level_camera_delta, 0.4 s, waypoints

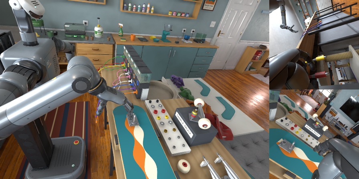R -35 395 406, 0 100 -1, 98 0 21, 96, tips 17 -13 122, 29 106 123, 6 107 125, -18 107 121. L -319 823 1251, 97 23 11, -19 37 91, 12, tips 17 -26 107, 26 -66 109, 6 -44 75, -13 -40 67. Base. Camera 1570, 7 56 82, 99 -12 0

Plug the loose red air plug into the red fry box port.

R500500500500500500500t500500500 L500500500500500500491t500495500i499508500m500500500r500500501 B500500500
